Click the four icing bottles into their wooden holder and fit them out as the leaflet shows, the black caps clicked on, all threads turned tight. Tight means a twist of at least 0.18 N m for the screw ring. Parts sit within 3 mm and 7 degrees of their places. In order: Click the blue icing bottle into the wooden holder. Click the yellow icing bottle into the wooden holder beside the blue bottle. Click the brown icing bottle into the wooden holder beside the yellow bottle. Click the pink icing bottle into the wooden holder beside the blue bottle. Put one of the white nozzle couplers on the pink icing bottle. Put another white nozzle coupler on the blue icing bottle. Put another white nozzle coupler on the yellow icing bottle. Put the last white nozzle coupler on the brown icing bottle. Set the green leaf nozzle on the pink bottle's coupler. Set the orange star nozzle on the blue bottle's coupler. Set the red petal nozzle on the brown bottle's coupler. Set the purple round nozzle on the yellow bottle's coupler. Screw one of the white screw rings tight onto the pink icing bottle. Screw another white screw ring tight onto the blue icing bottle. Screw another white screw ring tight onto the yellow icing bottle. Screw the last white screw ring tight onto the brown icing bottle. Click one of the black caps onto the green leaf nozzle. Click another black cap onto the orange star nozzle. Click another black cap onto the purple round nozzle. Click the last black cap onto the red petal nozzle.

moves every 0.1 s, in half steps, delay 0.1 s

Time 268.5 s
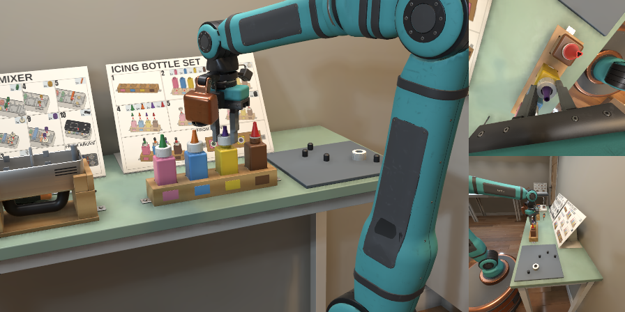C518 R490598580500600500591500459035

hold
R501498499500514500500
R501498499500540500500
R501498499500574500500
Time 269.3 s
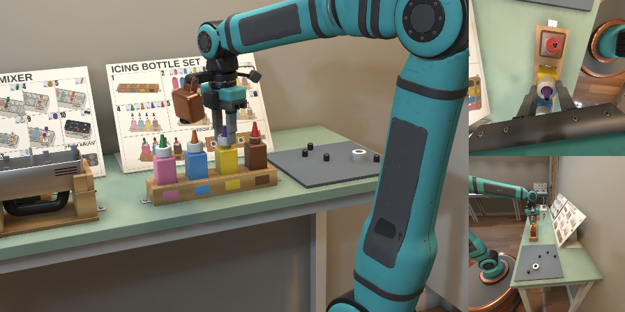C518 R490598580500600500557500418035

R501498499500648500500
R501498499500648500500
R501498499500648500500
R501498499500648500500
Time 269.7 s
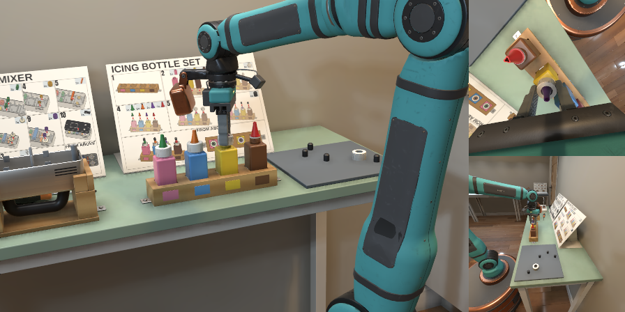C518 R490598581500600500469500405035

R503498497500648500500
R503498497500648500500
R503498497500648500500
R503498497500648500500
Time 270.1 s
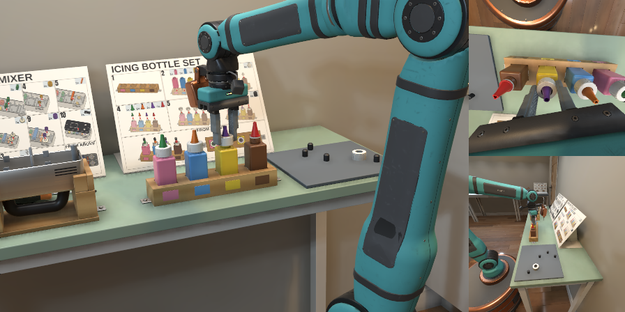C518 R490598581500600500409500458035

R501498496500648500500
R501498496500650500500
R501498496500650500500
R500498497500648500500
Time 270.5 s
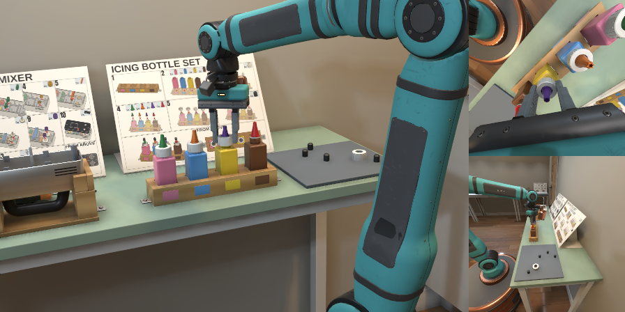C518 R490599581500600500404500528035

R500500497500648500500
R500500497500648500500
R500500497500648500500
R500500497500648500500
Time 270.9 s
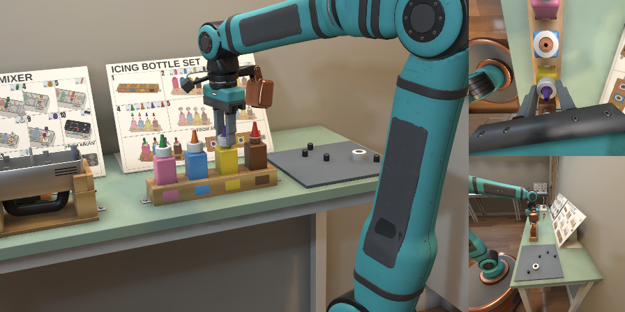C518 R490599581500600500465500593035

R500500497500648500500
R500500497500638500500
R500500497500620500500
R499498499500588500500
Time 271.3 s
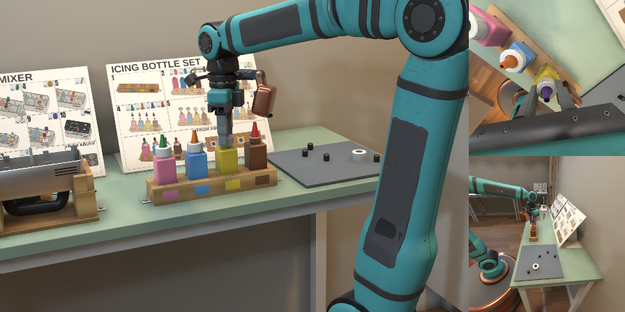C518 R490599580500600500540500592035

hold
R499498499500522500500
hold
hold
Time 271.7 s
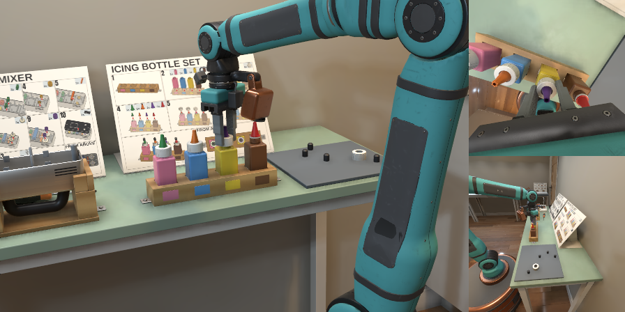C518 R490599580500600500560500580035

hold
R499498499500500500510
R499498499500498500509
R501498499
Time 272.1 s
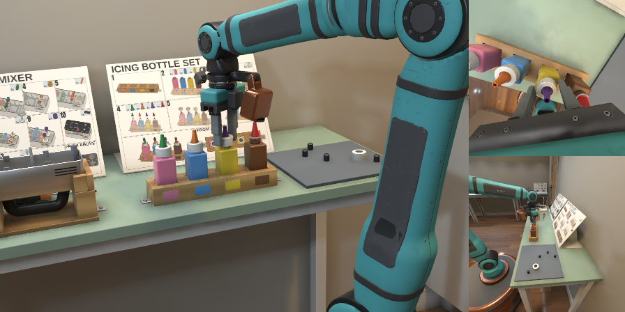C518 R490599580500600500560500580044

hold
R503498497500496500500
R501498499500474500500
R501498499500446500500
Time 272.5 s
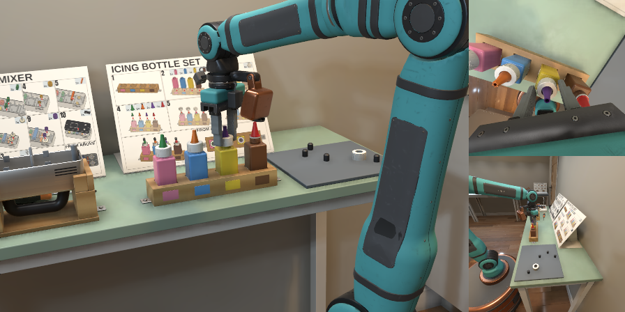C518 R490599580500600500558500581044

R501498499500408500500
R501498499500380500500
R501498499500362500500
R501498499500354500500
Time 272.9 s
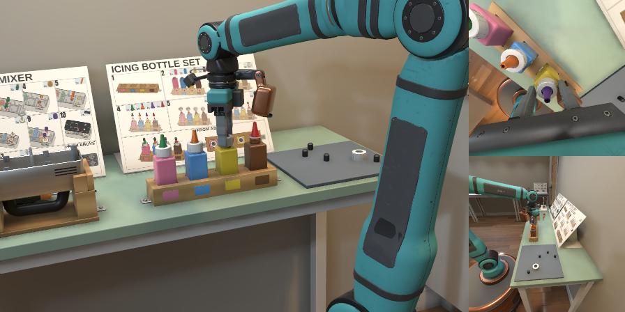C518 R490599580500600500513500599044

R501498499500352500500
R501498499500352500500
R501498499501352501500
R501498499501352501500
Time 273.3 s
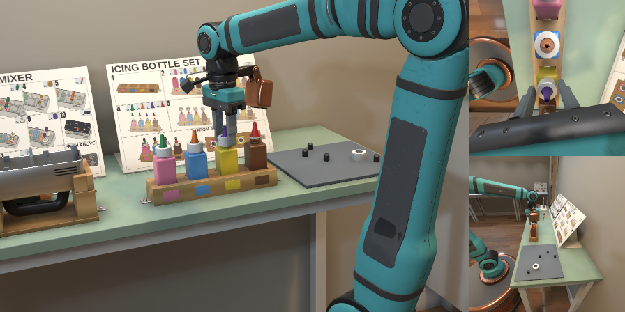C518 R490599580501600500437501578044

R501498499501352501500
R501498499500352500500
R501498499500352500500
R501498499500352500500
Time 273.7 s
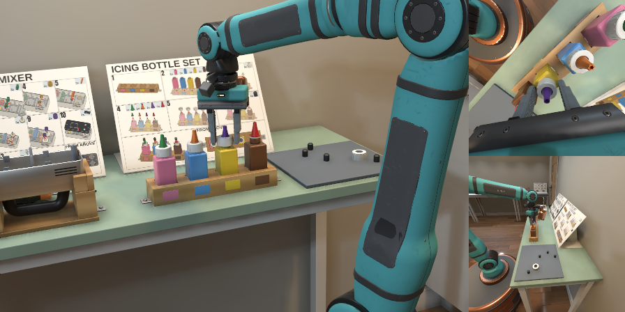C518 R490599580500600500400500507044

R501498499500352500500
R501498499500352500500
R501498499500352500500
R501498499499352501500
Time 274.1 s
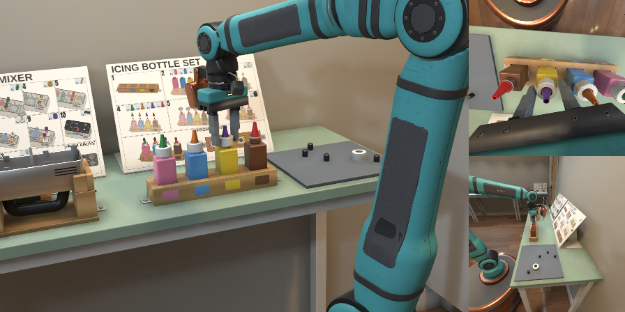C518 R490599580501600501434501425044

R501496499499352501500
R500498500499352501500
R500498500500352500500
R501498499500352500500
